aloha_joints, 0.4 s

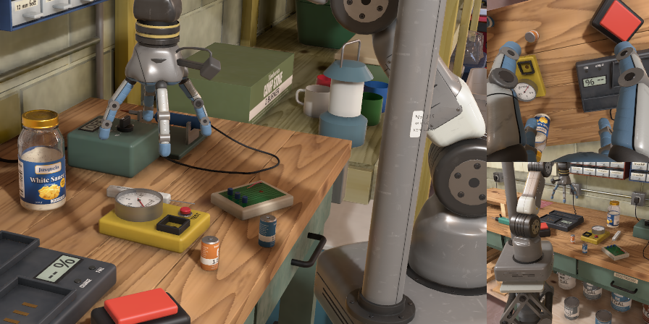R joints -67 30 64 0 86 -23, 192 404 254, 0 0 -100, 0 100 0, 126, tips 0 -72 123, 72 0 123, 0 72 123, -72 0 123. Torso joints 321. Camera -881 589 640, 89 -26 -37, -26 -96 6
[-1.167, 0.517, 1.123, 0.000, 1.501, -0.403, 1.00, 0.000, -0.072, 0.123, 0.072, 0.000, 0.123, 0.000, 0.072, 0.123, -0.072, 0.000, 0.123, 0.321]

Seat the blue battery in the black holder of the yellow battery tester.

[-1.120, 0.423, 1.290, -0.003, 1.415, -0.483, 0.79, 0.000, -0.057, 0.123, 0.053, 0.000, 0.123, 0.000, 0.053, 0.123, -0.053, 0.000, 0.123, 0.321]
